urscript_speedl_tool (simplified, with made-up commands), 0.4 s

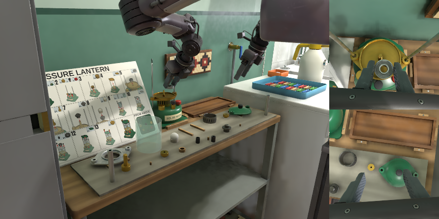R 327 239 1124, -34 91 25, 60 0 80, 67. L 22 264 1071, -37 81 46, 78 0 63, 33. Base. Camera 433, 0 33 94, 100 0 0

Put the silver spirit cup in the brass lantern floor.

right: speedl(in_tool([0.000, 0.000, 0.000, 0.00, 0.00, 0.00]), a=5)
right: rq_move(101)
left: speedl(in_tool([0.039, -0.015, 0.038, 0.00, 0.00, 0.00]), a=5)
left: rq_move(186)
set_base([0.000, 0.000, 0.000])
